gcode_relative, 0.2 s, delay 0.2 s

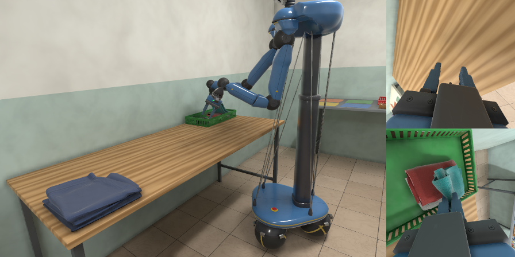R 575 -450 168, -15 -55 -82, -41 -72 56, 10. L 533 268 201, 49 0 -87, -87 0 -49, 44. Base. Camera 241 1716 505, 25 -93 -26, -97 -25 -5

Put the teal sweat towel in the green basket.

T1 G91 G1 X4.6 Y7.4 Z-12.5 A-0.7 B0.1 C0.4 S5.8
